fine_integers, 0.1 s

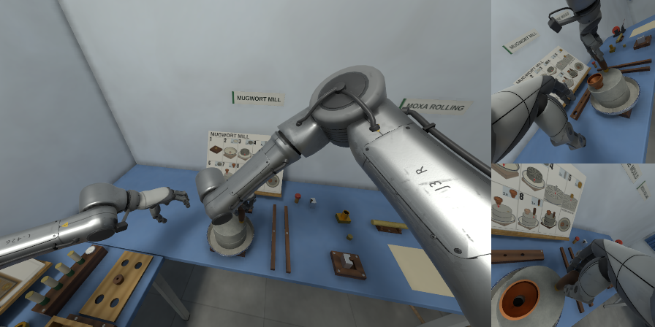R 534 98 208, 0 0 -100, 73 -68 0, 23, tips 15 29 134, 26 69 135, 6 69 134, -11 47 60. L 481 338 211, 20 -16 -97, -76 60 -25, 76, tips 11 -5 134, 26 -97 135, 7 -96 136, -11 -44 71. Base. Camera 141 19 717, 80 13 -59, 16 -99 0
53400,9811,20777,-28822,-12497,-23,2342,1515,2945,13350,2614,6897,13498,636,6918,13436,-1069,4670,6036,48076,33830,21070,-13166,27083,-3485,7573,1104,-464,13421,2583,-9666,13538,690,-9647,13556,-1062,-4364,7106,0,0,0

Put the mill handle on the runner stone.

53444,9720,20781,-26876,-16270,1,3045,1415,2545,13350,2613,7397,13498,636,7518,13436,-1068,4678,6037,48063,33793,21087,-13165,27081,-3492,7571,1132,-553,13423,2580,-9685,13537,685,-9693,13557,-1062,-4373,7096,-1,-4,-1
